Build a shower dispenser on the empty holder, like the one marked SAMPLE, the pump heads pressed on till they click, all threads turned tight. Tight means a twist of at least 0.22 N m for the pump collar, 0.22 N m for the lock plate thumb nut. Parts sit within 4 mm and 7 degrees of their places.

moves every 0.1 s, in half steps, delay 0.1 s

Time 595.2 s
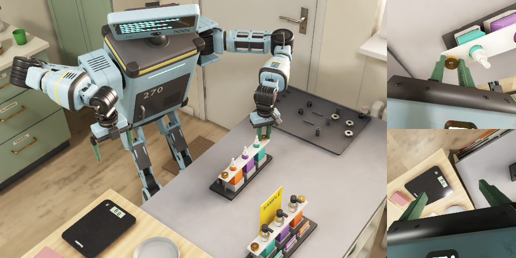C539 R417763545500600500583500555110e348699578 L555814613500600500400500495027e580744685

L500500500500612500500
L500500500501610498500e499494496
L500500500501610498500
L500500500500612500500
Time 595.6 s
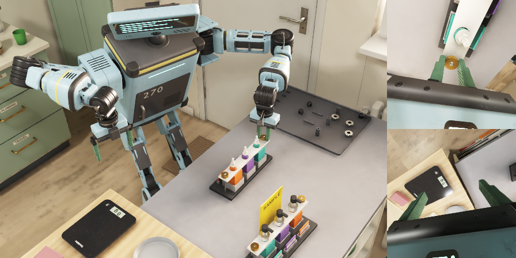C539 R417763545500600500583500555110e348699578 L555814613500600500428500570027e580743684

L500500500500612500500
L500500500500612500500e500494500
L500500500500612500500
L500500500500612500500
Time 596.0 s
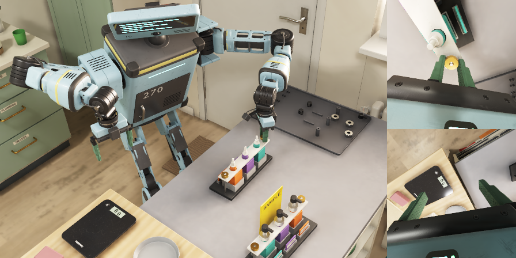C539 R417763545500600500583500555110e348699578 L555814613500600500504500600027e580743684

L500500500500612500500
L500500500498612499500e500496500
L500500500498608499500
L500500500500590500500
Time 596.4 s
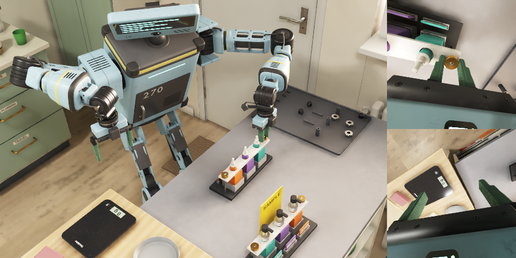C539 R417763545500600500583500555110e348699578 L555814613500600499576500565027e580743685

L500500500500568500500
L500500500500538500500
hold
hold
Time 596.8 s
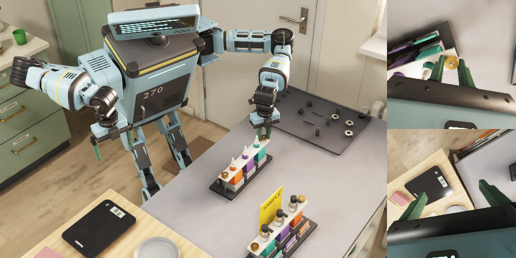C539 R417763545500600500583500555110e348699578 L555814613500600499596500529027e580743685

L500500500500518500500
L500500500500534500500
L500500500500524500500
L500500500500508500500e500492500
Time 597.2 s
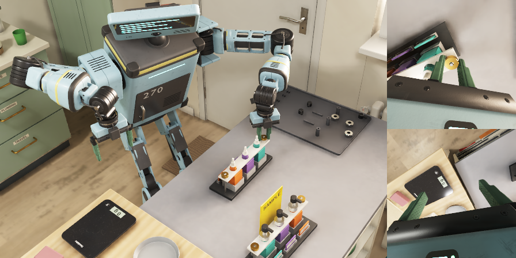C539 R417763545500600500583500555110e348699578 L555814613500600500599500515027e580744685

hold
hold
L500500500500518500500
L500500500501536498500
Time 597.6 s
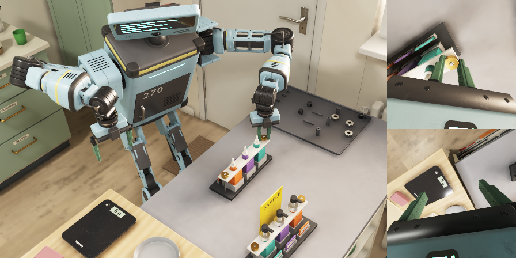C539 R417763545500600500583500555110e348699578 L555814613500600500599500512027e580743685

L500500500501544498500
L500500500500542500500
L500500500500526500500
hold
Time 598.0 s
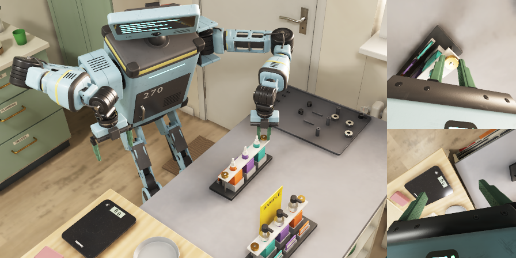C539 R417763545500600500583500555110e348699578 L555814613500600500599499486028e580743684

hold
L500500500500500500510
L500500500500500500509
hold
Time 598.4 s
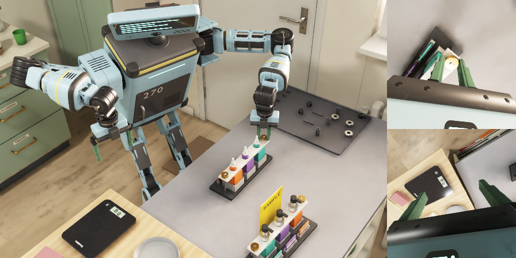C539 R417763545500600500583500555110e348699578 L555814613500600500598499482037e580743684

hold
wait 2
L500500500500474500500
L500500500500446500500
L500500500500418500500e500496500
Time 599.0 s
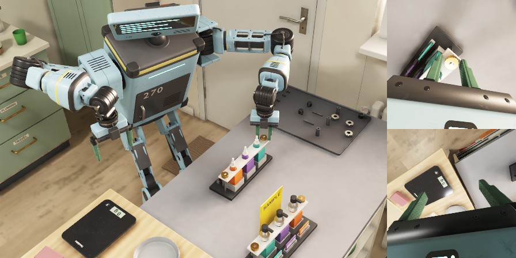C539 R417763545500600500583500555110e348699578 L555814613501600500600499495036e580743684

L500500500500398500500
L500500500499388502500
L500500500499388502500e501500504
L502500501500388500500
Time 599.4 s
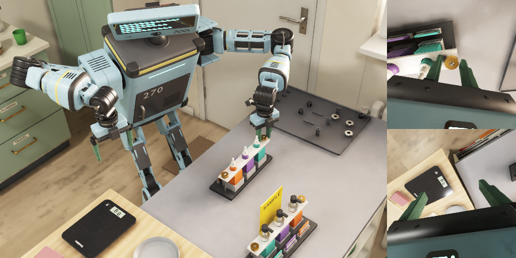C539 R417763545500600500583500555110e348699578 L555814614500600500575500566036e580743685

L500500500500390500500
L500502500500408500500
L500500500500436500464e500496500
L500500500500486500500
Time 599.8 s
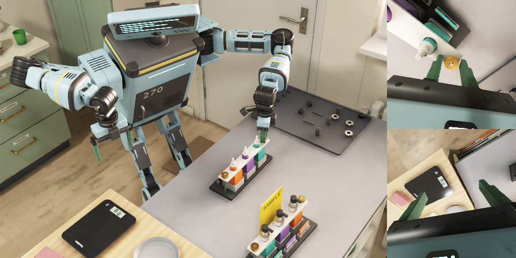C539 R417763545500600500583500555110e348699578 L555814614501600500512500599035e580743685

L500498500500536500500
L500500500500574500500
L500500500500594500500
L499500502500602500500e500494500
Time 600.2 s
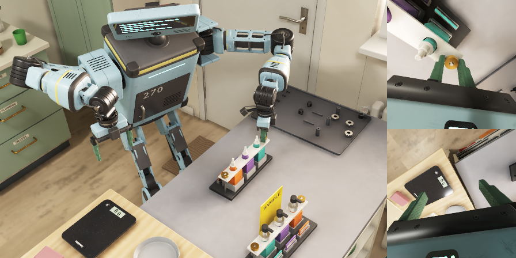C539 R417763545500600500583500555110e348699578 L555814613500600500534500594028e580743685

L499500502500602500500
L499500502500584500500
L500500500500562500500
L500500500500536500500
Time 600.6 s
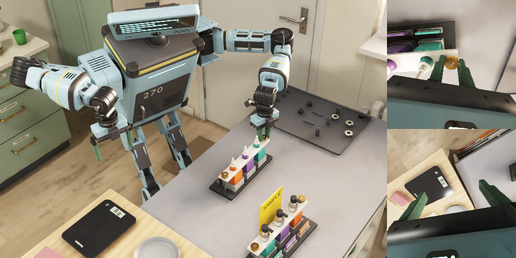C539 R417763545500600500583500555110e348699578 L555814614500600500589500545028e580743685

L502500501500514500500
hold
hold
L500500500500514500500
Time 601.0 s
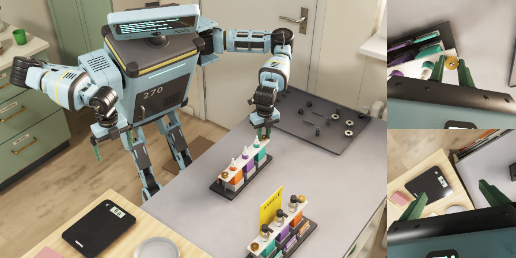C539 R417763545500600500583500555110e348699578 L555814614500600500594500535027e580743685

L500500500501524498500
L500500500501518498500
hold
L500500500500502500500
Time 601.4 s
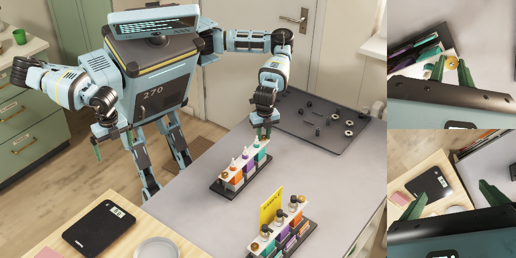C539 R417763545500600500583500555110e348699578 L555814614501600500597499524027e580743684

hold
L500500500500502500500
L500500500500514500500
L500500500500524500500
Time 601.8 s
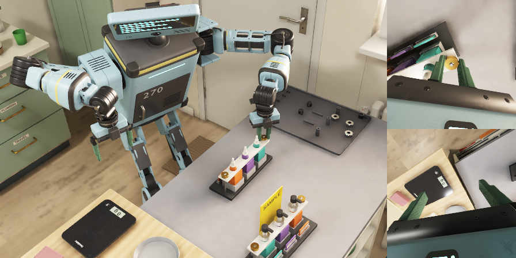C539 R417763545500600500583500555110e348699578 L555814614501600500598499522027e580743684

L500500500500518500500
hold
hold
L500500500500516500500
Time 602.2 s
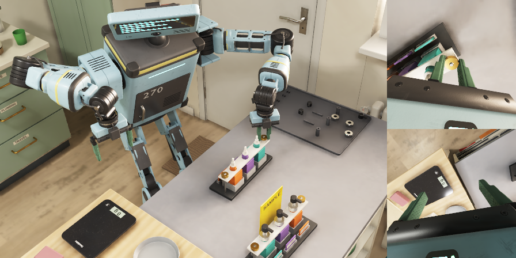C539 R417763545500600500583500555110e348699578 L555814614501600500599499512027e580743685

L500500500500526500500e500492500
L500500500500520500500
hold
hold
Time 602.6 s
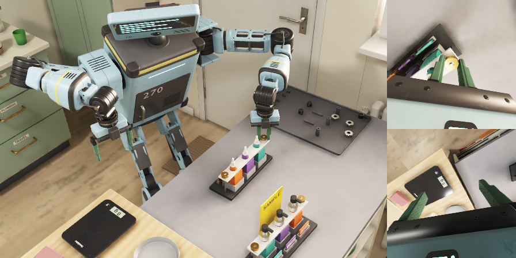C539 R417763545500600500583500555110e348699578 L555814614500600500600500500027e580742684

L500500500500502500510
L500500500500502500509
hold
hold
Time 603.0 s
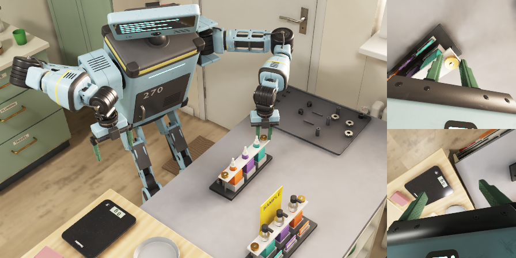C539 R417763545500600500583500555110e348699578 L555814614500600500600500499036e580742684

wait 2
L500488500
L500472500
L497450495500494500500
L493434486500486500500
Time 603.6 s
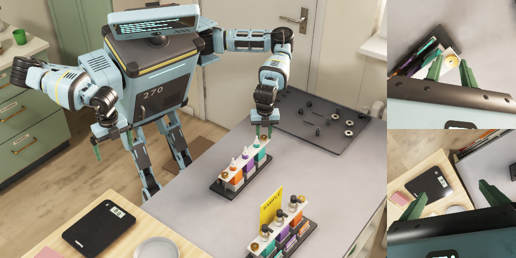C539 R417763545500600500583500555110e348699578 L555810614500600500600500500036e580740685

L486432465500466500500
L478440444500444500504
L470460426500424500500e476472427
L463478414500410500500e468478417
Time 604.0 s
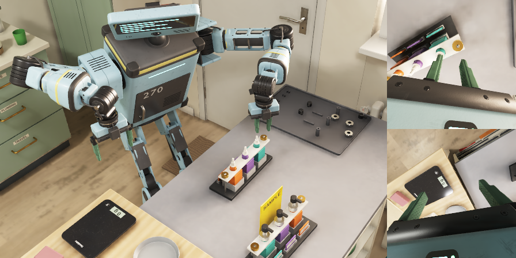C539 R417763545500600500583500555110e348699578 L551796604501600499595500532040e576734674

L457490412500406500500e462488411
L452496417499406502500e458494416
L448496422499404502500e453494419
L441494426498404499500e448488424
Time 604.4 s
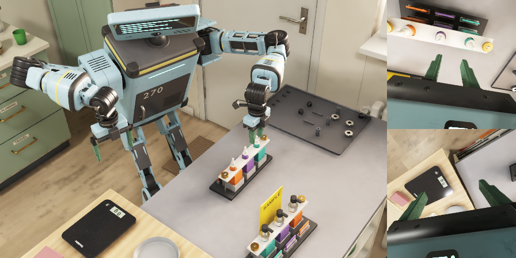C539 R417763545500600500583500555110e348699578 L541794586500600500551500586040e567732655

L433498432500404500500
L428496437498404499500
L424502443500406500500
L424508444500408500500
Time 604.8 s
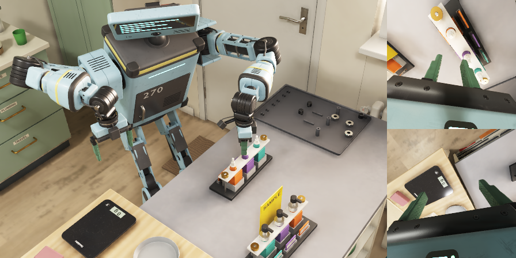C539 R417763545500600500583500555110e348699578 L526793571500600500481500598040e554731640

L432524453498420499500
L447538465498438499500
L468540479499462502500
L486534490499482502500
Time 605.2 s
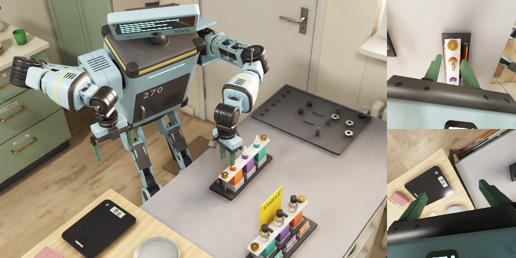C539 R417763545500600500583500555110e348699578 L513799562500600500434500575040e543735631

L497526497498494499500
L500518500498498499500
L500510500
L500508500
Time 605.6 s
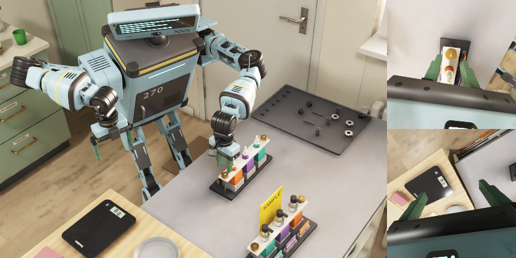C539 R417763545500600500583500555110e348699578 L512804561500600500430500571040e543737631

hold
hold
hold
L502508501
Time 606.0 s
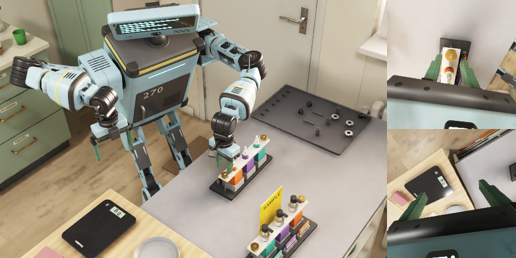C539 R417763545500600500583500555110e348699578 L512805561500600500430500571040e543737631

L502518501e497502497
L500530500501500498500
L501536498
L500536500
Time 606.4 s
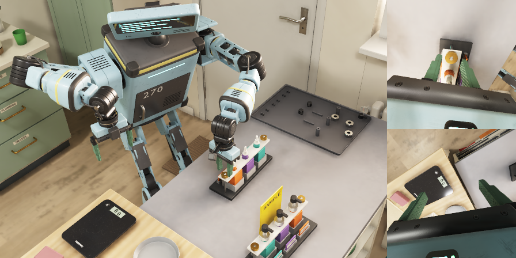C539 R417763545500600500583500555110e348698578 L512810561501600500430501571040e542738630

L500522500
L500512500
hold
hold
